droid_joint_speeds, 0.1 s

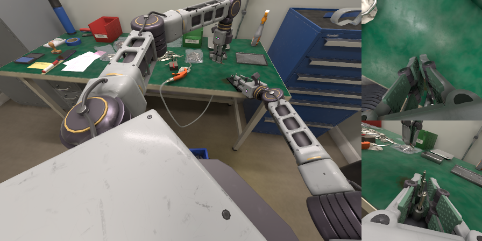R joints 64 -15 -68 42 -73 22 -56, 694 371 37, 34 91 -24, 94 -35 -1, 15. L joints 100 52 -97 55 94 -93 -80, 685 538 94, 1 1 -100, 99 14 1, 5. Torso joints 136. Camera 72 65 465, 37 50 -78, 80 -60 0

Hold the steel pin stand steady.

[0.00, -0.01, 0.01, -0.01, 0.00, 0.00, -0.01, 0.93, 0.08, 0.11, -0.06, 0.38, -0.28, 0.07, -0.75, 1.00, 0.000]
